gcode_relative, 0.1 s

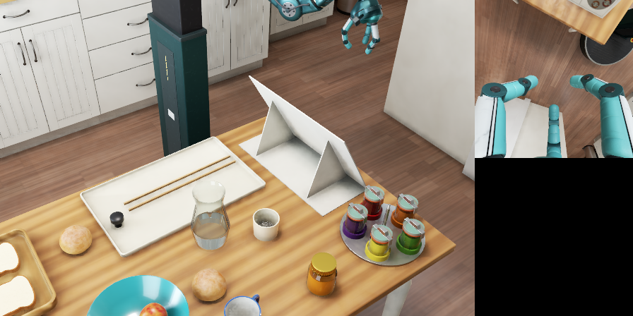R 272 -518 315, 0 0 -100, 13 99 0, 58, tips 0 -37 153, 32 19 152, -32 19 153. Base. Camera -974 -1539 1155, 45 61 -65, 81 -59 0

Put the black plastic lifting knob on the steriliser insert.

G91 G1 X0.0 Y0.0 Z0.0 A0.0 B0.0 C0.0 S57.9
M100 (base) -17.2 -0.3 2.3
